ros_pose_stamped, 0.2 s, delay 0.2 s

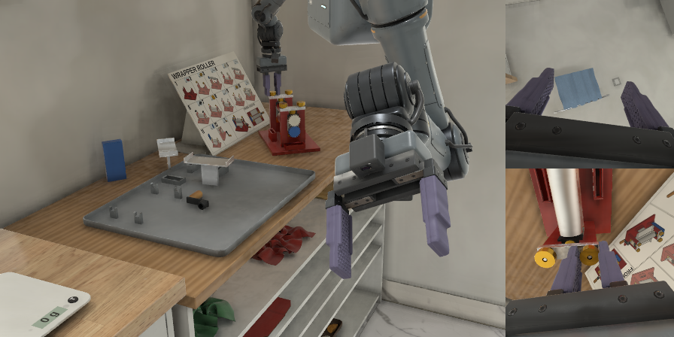R 87 -813 1010, 0 0 -100, 98 20 0, 27. L 161 703 1208, 19 82 -54, -77 47 44, 94. Base. Camera 331 1212 1499, -8 -93 -35, -99 10 -4
right_pose: {position: {x: 0.0866, y: -0.8130, z: 1.0100}, orientation: {x: -0.631, y: -0.775, z: -0.003, w: 0.000}}
right_gripper: {position: 0.0268}
left_pose: {position: {x: 0.1610, y: 0.7027, z: 1.2082}, orientation: {x: -0.338, y: 0.809, z: 0.389, w: 0.281}}
left_gripper: {position: 0.0940}
base: {forward: 0.0000, left: 0.0000, turn_left: 0.000}

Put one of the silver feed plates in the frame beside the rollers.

right_pose: {position: {x: 0.0876, y: -0.8145, z: 1.0100}, orientation: {x: -0.633, y: -0.775, z: -0.003, w: -0.002}}
right_gripper: {position: 0.0392}
left_pose: {position: {x: 0.1611, y: 0.7025, z: 1.2080}, orientation: {x: -0.338, y: 0.809, z: 0.389, w: 0.281}}
